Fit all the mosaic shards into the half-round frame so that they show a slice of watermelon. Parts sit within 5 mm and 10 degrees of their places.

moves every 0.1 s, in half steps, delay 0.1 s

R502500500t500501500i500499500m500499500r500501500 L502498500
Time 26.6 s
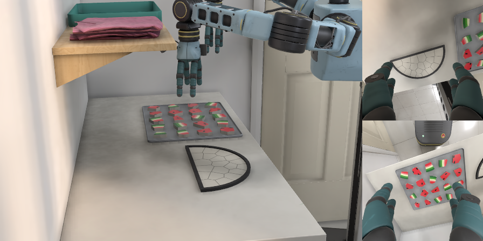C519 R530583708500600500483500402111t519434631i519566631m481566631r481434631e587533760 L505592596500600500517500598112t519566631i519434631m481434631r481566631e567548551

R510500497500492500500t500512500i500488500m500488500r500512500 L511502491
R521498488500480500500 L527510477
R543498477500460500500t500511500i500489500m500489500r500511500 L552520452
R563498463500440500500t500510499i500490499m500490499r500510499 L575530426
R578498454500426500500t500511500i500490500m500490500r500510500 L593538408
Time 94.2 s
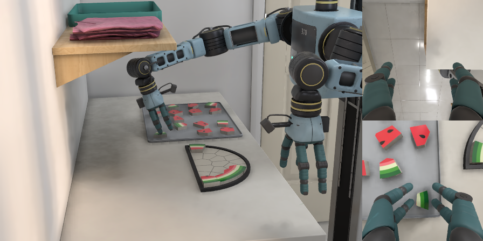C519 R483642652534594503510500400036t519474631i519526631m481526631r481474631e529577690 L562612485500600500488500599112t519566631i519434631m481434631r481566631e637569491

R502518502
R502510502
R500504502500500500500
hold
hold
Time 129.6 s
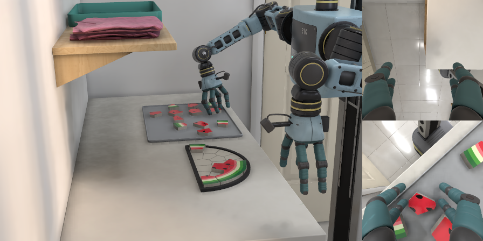C519 R534645714528594481443500418063t519460631i519540631m481540631r481461631e586560738 L562612486500600500488500599112t519566631i519434631m481434631r481566631e637568491

Rm500486500r500515499
Rm500484499r500518497
hold
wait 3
R502482500
R501464496500498500500
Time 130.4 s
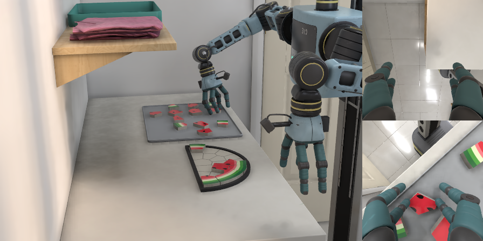C519 R534645714528594481443500418063t519460631i519540631m481534633r481466632e586560738 L562612486500600500488500599112t519566631i519434631m481434631r481566631e637568491

R498446478500484500500
R496440450500466500500
R490450408500440500500
R488468374500418500500
R486484352500402498500
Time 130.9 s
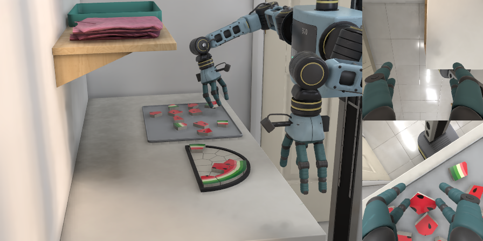C519 R533635704531594488463500407063t519460631i519540631m481534633r481467632e585560738 L562612486500600500488500599112t519566631i519434631m481434631r481566631e637568491

R486494344500396498500e362522460
R488498341498394500500
R488498341498394500500
R490498341498394500500
R492498341498396500500
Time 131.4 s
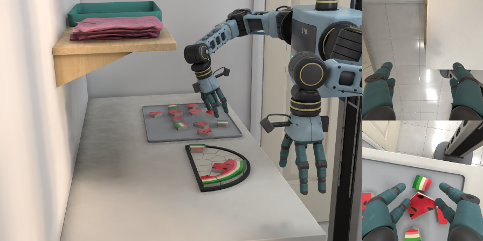C519 R530634672532594513537501407063t519460631i519540631m481534633r481467632e558565728 L562612485500600500488500599112t519566631i519434631m481434631r481566631e637568491

R492500341498396500500e374516364
R492500341498396500500e389510348
R492500343498394500500e408502341
R492498343498394500500
R492498345498394500500
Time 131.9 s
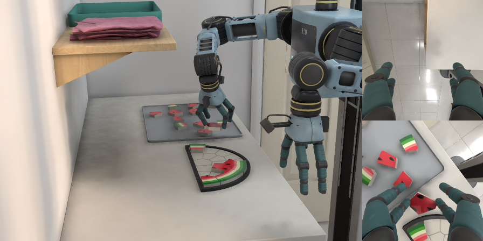C519 R527634636512594533594500466063t519460631i519540631m481534633r481467632e528568692 L562612485500600500488500599112t519566631i519434631m481434631r481566631e637568491

R493500347498394500500
R493500347496394501500
R491502351496398501500
R493506371496410501500
R494514397498426500500
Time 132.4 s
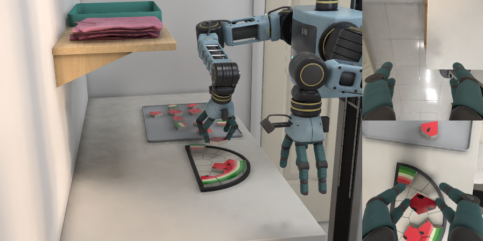C519 R525634604487594532592500539063t519460631i519540631m481534633r481467632e525567661 L562612485500600500488500599112t519566631i519434631m481434631r481566631e637568491

R495524430498448500500
R496530456496468501500
R496530480496484501500
R499524494
hold
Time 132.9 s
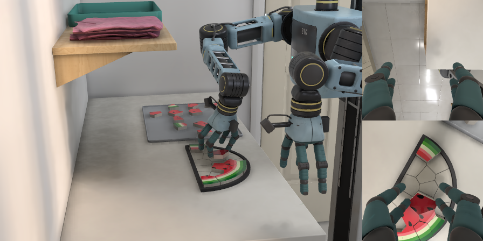C519 R524640594479594527579500561063t519460631i519540631m481534633r481467632e526569653 L562612485500600500488500599112t519566631i519434631m481434631r481566631e637568491

R500506502
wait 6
R503498504
hold
hold
R501500504
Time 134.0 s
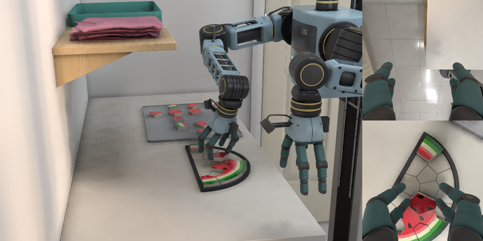C519 R524641594479594527579500561063t519460631i519540631m481534633r481467632e526569653 L562612485500600500488500599112t519566631i519434631m481434631r481566631e637568491

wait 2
R502502502
R502506502500502500500
R502512502
R500516502
R502518502
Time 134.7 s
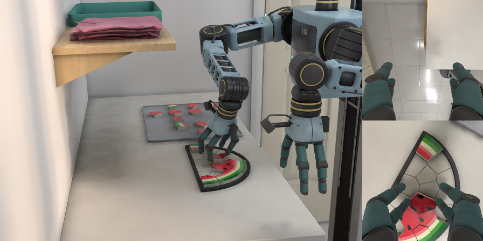C519 R524642594479594527580500560063t519460631i519540631m481534633r481467632e526570653 L562612485500600500488500599112t519566631i519434631m481434631r481566631e637568491

R502516500
R504512499
R504506497
hold
hold
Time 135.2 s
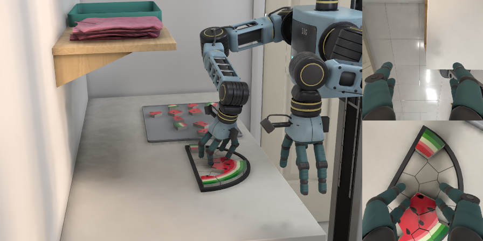C519 R524645594479594527580500560063t519460631i519540631m481534633r481467632e527572652 L562612485500600500488500599112t519566631i519434631m481434631r481566631e637568491

hold
Rm500488499r500513498
Rm500496500r500504500
Rt500499500i500501500m500501500r500499500
Rt500498500i500502500m500502500r500497500
Rt500499500i500501500m500502500
Rt500501500r500499500
Rt500501500
Rm500504499r500494499
R502490502t500505500i500495500m500497498r500505499
R502474502m500498498r500505499
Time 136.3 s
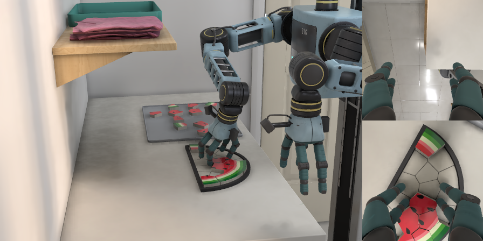C519 R524645594479594527580500560065t519460631i519541631m481538632r481462632e527572652 L562612485500600500488500599112t519566631i519434631m481434631r481566631e637568491

R499458515500502500500t500505500i500495500m500496499r500504499
R495450536500508500500t500505500i500495500m500495500r500504500
R491454571500516500500t500505500i500495500r500502500
R486468609500524500500t500501500i500498500m500498500
R487482635502530500500t500507499i500489499m500489498r500512498
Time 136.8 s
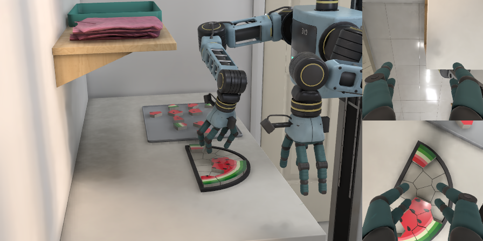C519 R523636603481594528584501554049t519468631i519533631m481532631r481468631e524567662 L562612485500600500488500599112t519566631i519434631m481434631r481566631e637568491

R492492650502532500500t500501500i500499500m500499500r500501500
R499496653502534500500t500507499i500490498m500490498r500509498
R505498654502534500500t500498500i500502500m500504500r500495500
R513500652502534498500
R519500651502534498500t500497501m500505501r500494501
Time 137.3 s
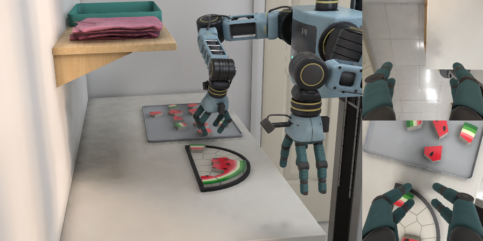C519 R522635631487594531594501535040t519471630i519527630m481527630r481474630e526565685 L562612485500600500488500599112t519566631i519434631m481434631r481566631e637568491

R527500650502534500500
R533500650502536500500
R541500649502536500500
R547500648502536500500e611486621
R551502635502532500500e616488604
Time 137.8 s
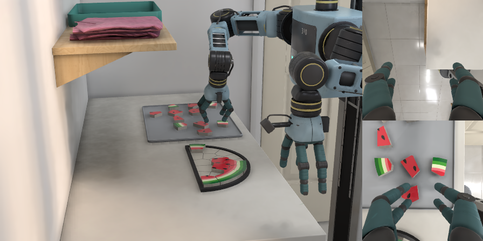C519 R529635665496594533600501509045t519469631i519530631m481531631r481469631e545563719 L562612485500600500488500599112t519566631i519434631m481434631r481566631e637568491

R547506615502526498500e612496584
R539514584502520498500
R527520556502514498500
R517522533502508500500
R509518517
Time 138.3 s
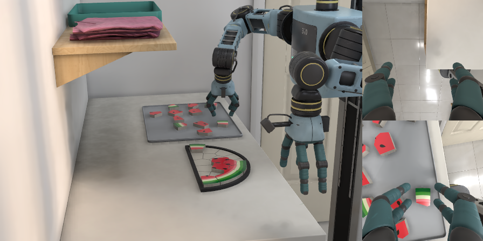C519 R536638682502594533600500495045t519469631i519530631m481531631r481469631e562563731 L562612485500600500488500599112t519566631i519434631m481434631r481566631e637568491

R503514507
hold
hold
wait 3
R500502498
R499506496
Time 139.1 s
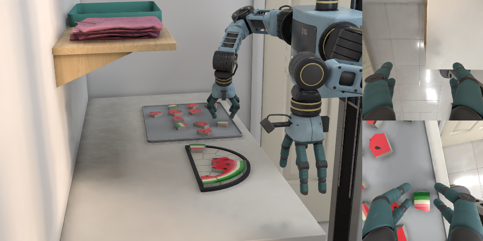C519 R536640683502594534600500494045t519469631i519530631m481531631r481469631e562563731 L562612485500600500488500599112t519566631i519434631m481434631r481566631e637568491

R499514496
R500520498
R500522500
R502522502
R502516502
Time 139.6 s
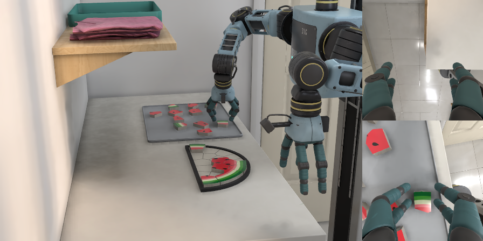C519 R536643682502594534600500494045t519469631i519530631m481531631r481469631e560564730 L562612485500600500488500599112t519566631i519434631m481434631r481566631e637568491

R502510500
hold
hold
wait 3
Rm500488501r500512501
hold
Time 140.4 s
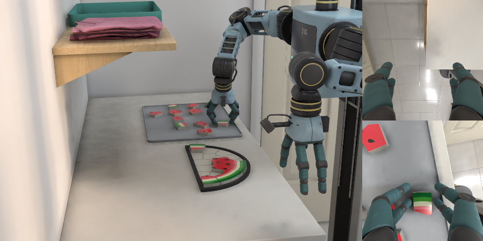C519 R536645682502594534600500494045t519469631i519530631m481531631r481469631e560565730 L562612485500600500488500599112t519566631i519434631m481434631r481566631e637568491

Rm500488500r500512500
Rm500486499r500514499
Rm500485498r500515498
Rr500515497
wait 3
R500484502
R502464498500502500500
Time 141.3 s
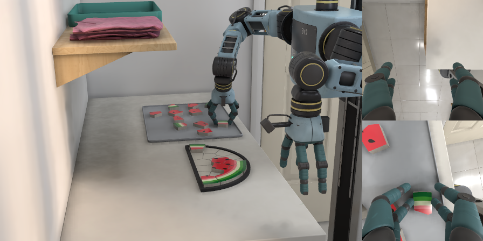C519 R536645682502594534600500494045t519469631i519530631m481525634r481475634e560565730 L562612485500600500488500599112t519566631i519434631m481434631r481566631e637568491

R502448479500508500500
R503442453500518500500
R504454414500530500500e416488445
R503470381500542500500
R506486360500552500500
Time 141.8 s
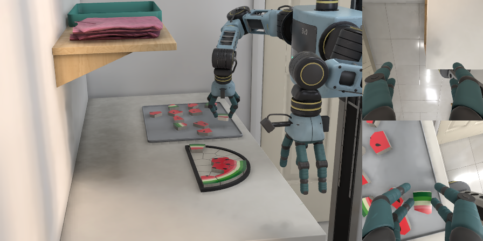C519 R536635673505594533599500483045t519469631i519530631m481525634r481475634e550563723 L562612486500600500488500599112t519566631i519434631m481434631r481566631e637568491

R506494352500556500500
R508498350498556500500
R510500349498556500500
R510500349498556500500
R507500348498556500500e451522373
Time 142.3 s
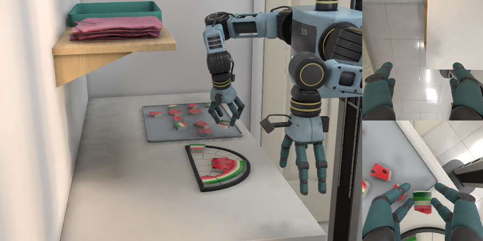C519 R537634642518594530585501447045t519469631i519530631m481525634r481475634e530567698 L562612485500600500488500599112t519566631i519434631m481434631r481566631e637568491

R507500348496556501500e463520375
R508502354496554501500e475520383
R508508372496548501500e486522397
R507514397498540502500e494522418
R505522430498528502500e499518443
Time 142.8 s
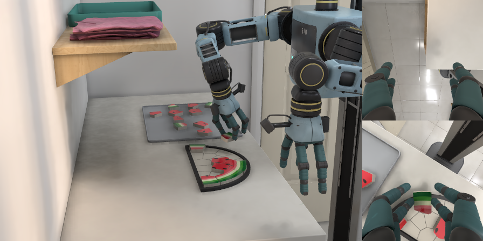C519 R539635612527594521559501419045t519469631i519530631m481525634r481475634e525571675 L562612485500600500488500599112t519566631i519434631m481434631r481566631e637568491

R504530456496518503500
R502530479
R500522492498504500500
R502514498
hold
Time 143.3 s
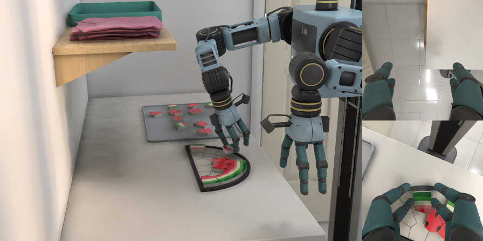C519 R539639604529594518550501414045t519469631i519530631m481525634r481475634e525574670 L562612485500600500488500599112t519566631i519434631m481434631r481566631e637568491

R500502502
hold
hold
R502502500
R502506500498502500500
R502512500
